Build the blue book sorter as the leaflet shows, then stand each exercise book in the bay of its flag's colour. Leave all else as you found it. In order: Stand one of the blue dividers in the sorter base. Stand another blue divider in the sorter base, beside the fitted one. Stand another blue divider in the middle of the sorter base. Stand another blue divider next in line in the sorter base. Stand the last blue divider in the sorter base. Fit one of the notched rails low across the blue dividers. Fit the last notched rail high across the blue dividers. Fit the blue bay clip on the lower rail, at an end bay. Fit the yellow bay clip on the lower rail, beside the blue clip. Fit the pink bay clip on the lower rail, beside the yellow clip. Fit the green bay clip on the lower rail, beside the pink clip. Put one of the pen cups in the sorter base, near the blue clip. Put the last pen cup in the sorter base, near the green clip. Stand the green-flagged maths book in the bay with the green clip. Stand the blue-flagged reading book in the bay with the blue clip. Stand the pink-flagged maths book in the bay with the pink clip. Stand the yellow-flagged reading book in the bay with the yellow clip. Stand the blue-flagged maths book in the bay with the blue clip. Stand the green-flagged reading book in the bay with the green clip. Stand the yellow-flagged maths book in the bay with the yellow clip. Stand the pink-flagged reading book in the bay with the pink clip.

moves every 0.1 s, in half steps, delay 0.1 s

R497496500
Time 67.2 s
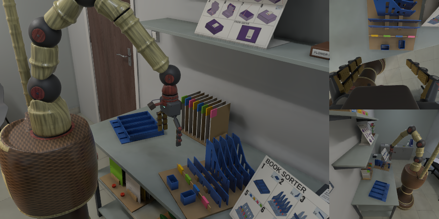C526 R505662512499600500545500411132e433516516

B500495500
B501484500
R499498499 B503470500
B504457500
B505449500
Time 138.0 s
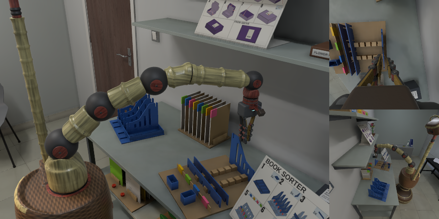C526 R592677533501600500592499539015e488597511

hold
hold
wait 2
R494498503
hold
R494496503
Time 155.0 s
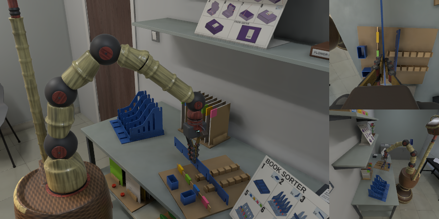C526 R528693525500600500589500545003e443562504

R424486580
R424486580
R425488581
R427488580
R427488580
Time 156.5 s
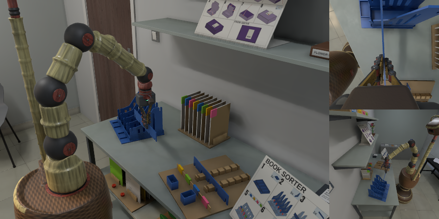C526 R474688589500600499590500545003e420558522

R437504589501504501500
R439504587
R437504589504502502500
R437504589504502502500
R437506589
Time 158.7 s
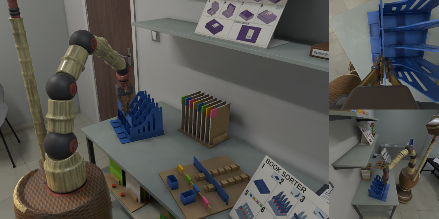C526 R441695637499600500592501540003e414569551

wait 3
R500504497
R501514499500500497500
R501524499
R499526499
R497526497
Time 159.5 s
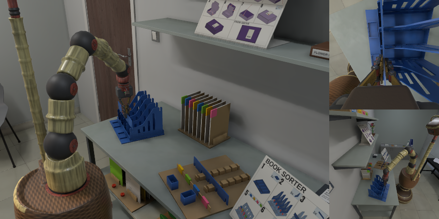C526 R441700637501600500592500540003e415572553

R499522496
R497522494
R500514497
R500508497
R501506499501500501500
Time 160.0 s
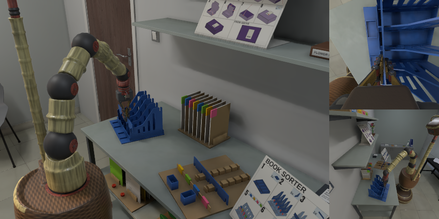C526 R441704637501600500592500540003e415573555

R501506499
R500508497
hold
hold
hold
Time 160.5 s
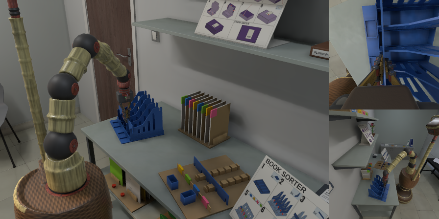C526 R441706637500600499592500540003e416574556

R499506496
R499514496
R499512496
hold
hold
hold
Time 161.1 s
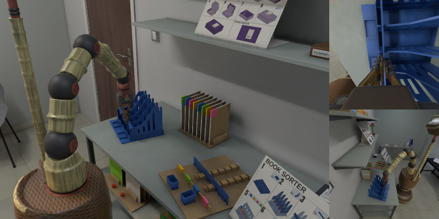C526 R441708637500600499592500540003e416575557

R500510497
R500520497
R500526497
R499524496
R499520496
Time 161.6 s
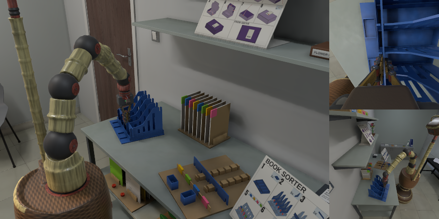C526 R441711638500600499592500540003e417577558

hold
hold
R499510496
R500500494500500500510
R500498494500500500508
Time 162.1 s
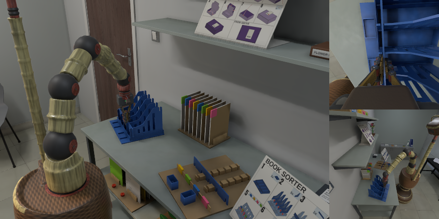C526 R441711638500600499592500540003e417577558

hold
hold
hold
hold
R499494499
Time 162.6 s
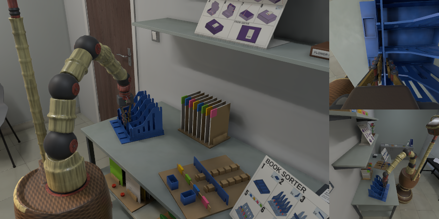C526 R441711637500600499592500540014e417577558

hold
hold
hold
R499472499
R500444497
R506416489
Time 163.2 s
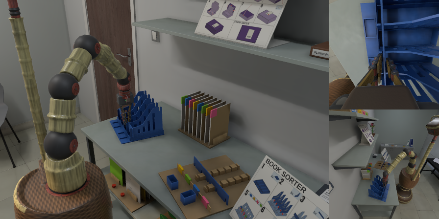C526 R441708637500600499592500540014e416576557

R515404478
R535414458
R554436438
R566468421
R572490416
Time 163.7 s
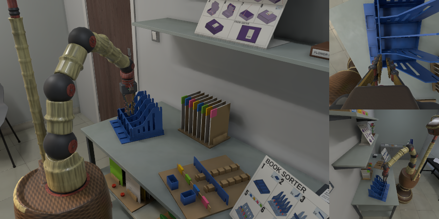C526 R450688627500600500592500540014e416566544

R572504413
R574506415
R572506413
R571506412
R571504412
